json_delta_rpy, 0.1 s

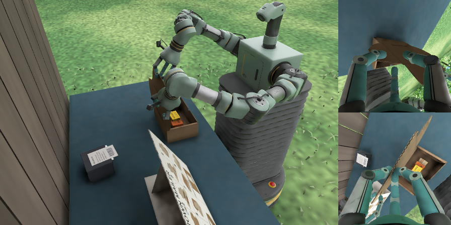R 585 -26 301, 47 -14 -87, -88 1 -47, 1, tips 0 -13 147, 6 3 147, -5 4 146. L 623 139 241, 5 -56 -82, 73 -55 42, 44, tips 0 30 146, 26 -15 146, -26 -15 146. Base. Camera 858 941 853, -24 -76 -61, -94 33 -3

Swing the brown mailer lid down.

{"right": {"position": {"x": -8.4, "y": -0.1, "z": -7.7}, "rotation": {"roll": -0.1, "pitch": -5.1, "yaw": 0.0}, "grip": 0.28}, "left": {"position": {"x": -0.5, "y": 0.1, "z": 0.2}}}
